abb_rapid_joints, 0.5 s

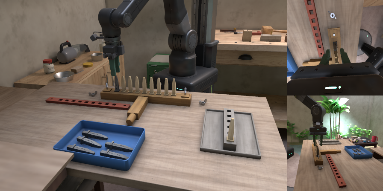R joints 1 28 97 0 56 -116, 484 -72 129, 0 0 -100, -91 -43 0, 34. Torso joints 462. Base. Camera 1161 692 469, -68 -61 -41, -65 76 -4
MoveAbsJ [1.0,27.7,96.7,-0.1,55.8,-116.1], vmax, fine, tool0;
g_MoveTo 34.0;
Set_torso [462.5];
Set_base [0.0,0.0,0.0];

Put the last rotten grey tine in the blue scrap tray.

MoveAbsJ [1.0,31.5,98.8,-0.2,49.8,-116.0], vmax, fine, tool0;
Set_base [0.1,0.0,0.0];
